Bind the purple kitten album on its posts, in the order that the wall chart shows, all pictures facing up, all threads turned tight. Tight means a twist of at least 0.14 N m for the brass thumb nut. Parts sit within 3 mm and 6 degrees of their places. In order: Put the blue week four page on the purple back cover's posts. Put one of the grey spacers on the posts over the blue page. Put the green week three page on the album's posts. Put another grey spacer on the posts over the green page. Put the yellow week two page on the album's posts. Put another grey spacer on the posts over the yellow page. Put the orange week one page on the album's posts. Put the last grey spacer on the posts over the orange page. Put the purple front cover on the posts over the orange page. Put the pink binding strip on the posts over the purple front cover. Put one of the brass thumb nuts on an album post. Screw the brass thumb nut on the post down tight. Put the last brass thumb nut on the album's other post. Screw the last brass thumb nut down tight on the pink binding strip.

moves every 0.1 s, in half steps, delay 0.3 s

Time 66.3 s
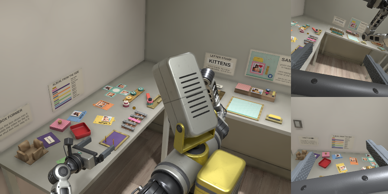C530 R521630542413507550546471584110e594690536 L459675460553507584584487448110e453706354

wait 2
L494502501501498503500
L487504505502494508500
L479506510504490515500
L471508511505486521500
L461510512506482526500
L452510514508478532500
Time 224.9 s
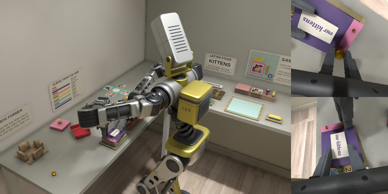C530 R464737560459558429414501551034e525685657 L449738547500600500466500406020e444658480

L500504500500588500500
L499504497500564500500
L499504497500536500500
hold
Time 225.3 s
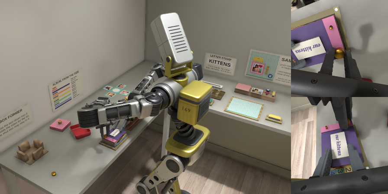C530 R464737560459558429414501551034e526685657 L448738548500600500408500460021e444658480

R499500502501498503500
hold
L499504497497504501510
hold
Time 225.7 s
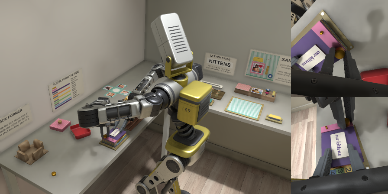C530 R464737560459558430414501551034e526686657 L449738548500600501401500488020e444658480

hold
hold
L500500500500498500500
L500494500500484500500
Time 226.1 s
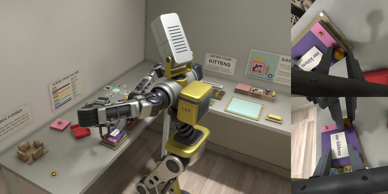C530 R464737561459558429414501550034e525685657 L448739548500600499401500489030e444658480

L500490500500464500500
L500490500500436500500e501492498
L500494500500412500500
L502496501500400500500
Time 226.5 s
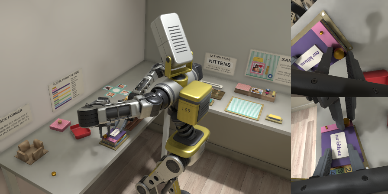C530 R464737561459558429414500550034e525685657 L448738547500600499402500481030e444658480

L502498501500398500500
L500496500500398500500
L498496499500398500500e502500497
L500496500500398500500
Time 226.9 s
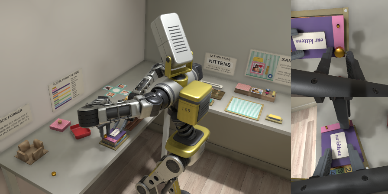C530 R464737561459557429414500550034e525685657 L449736548500600499434500424030e444658480

L499496502500398500500
L500496500500398500500e501498498
L500496500500402500500
L500496500500418500500
